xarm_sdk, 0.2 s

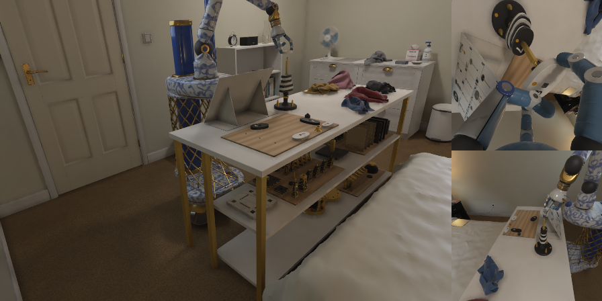R 352 362 1099, 34 0 -94, 94 2 34, 76, tips 0 28 99, 48 27 147, -48 27 147. Base. Camera 1458 -1053 1249, -70 59 -40, 66 75 -5
arm.set_servo_cartesian([352.4, 361.6, 1099.2, 160.3, 0.1, 90.9])
arm.set_gripper_position(453)
arm.move_thumb(0.0, 27.6, 98.9)
arm.move_index(47.6, 26.8, 146.6)
arm.move_middle(-48.1, 27.2, 146.5)
base.move(0.0, 0.0, 0.0)

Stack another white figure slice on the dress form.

arm.set_servo_cartesian([349.9, 368.6, 1088.9, 160.5, -0.2, 91.6])
arm.set_gripper_position(363)
arm.move_thumb(0.0, 27.5, 98.9)
arm.move_index(30.7, 24.8, 145.5)
arm.move_middle(-31.4, 25.3, 145.5)
